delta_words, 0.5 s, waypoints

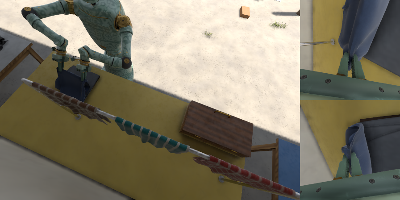R -643 929 646, -24 75 -61, 28 66 70, 8. L -459 932 566, -24 76 -61, 29 66 70, 10. Base. Camera 1073, 6 92 40, 100 -6 0

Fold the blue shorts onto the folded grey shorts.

R right 16 down 34 away 40 tipnear 1 close 3 L right 17 down 33 away 41 tipnear 1 close 4 B500500500
